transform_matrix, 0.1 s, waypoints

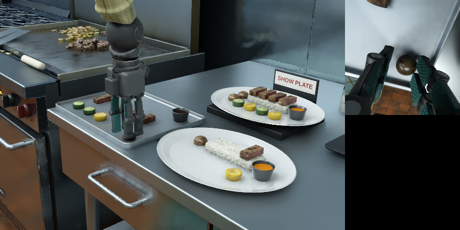R 776 -276 35, 0 0 -100, 4 -100 0, 38. Camera 242 -1113 458, 58 72 -37, 78 -62 2
matrix: 0.999 0.044 0.005 0.776 0.044 -0.999 0.002 -0.276 0.005 -0.002 -1.000 0.035; gripper: 0.038

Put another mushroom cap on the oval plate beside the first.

matrix: 0.999 0.044 0.004 0.777 0.044 -0.999 0.003 -0.269 0.004 -0.003 -1.000 0.035; gripper: 0.044
